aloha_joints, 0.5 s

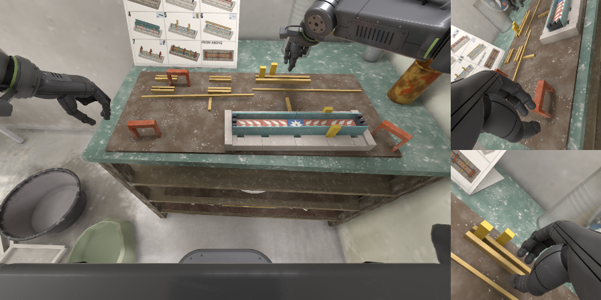R joints 107 36 -110 79 76 -57 52, 668 -198 849, 1 0 -100, 100 -4 1, 23, tips 13 21 105, 20 57 105, 5 57 105, -8 34 56, -18 32 50. L joints 128 87 -114 126 104 -64 -7, 412 280 882, 0 0 -100, -70 71 0, 15, tips 12 -25 105, 20 -53 106, 5 -53 105, -9 -34 55, -18 -33 50. Torso joints 525. Base. Head 0 56. Camera 124 1 1183, 56 0 -83, 0 -100 0
[2.233, 1.517, -1.986, 2.193, 1.812, -1.110, -0.116, 0.19, 0.012, -0.025, 0.105, 0.020, -0.053, 0.106, 0.005, -0.053, 0.105, -0.009, -0.034, 0.055, -0.018, -0.033, 0.050, 1.865, 0.633, -1.915, 1.375, 1.335, -0.998, 0.903, 0.29, 0.013, 0.021, 0.105, 0.020, 0.057, 0.105, 0.005, 0.057, 0.105, -0.008, 0.034, 0.056, -0.018, 0.032, 0.050, 0.525, 0.000, 0.000, 0.000, 0.000, 0.978]

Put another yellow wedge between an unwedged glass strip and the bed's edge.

[2.234, 1.519, -1.986, 2.194, 1.812, -1.110, -0.116, 0.19, 0.012, -0.025, 0.105, 0.020, -0.053, 0.106, 0.005, -0.053, 0.105, -0.009, -0.034, 0.055, -0.018, -0.033, 0.050, 1.720, 0.341, -1.832, 0.846, 1.440, -0.960, 0.652, 0.29, 0.013, 0.021, 0.105, 0.020, 0.057, 0.105, 0.005, 0.057, 0.105, -0.008, 0.034, 0.056, -0.018, 0.032, 0.049, 0.525, 0.000, 0.000, 0.000, 0.001, 0.977]
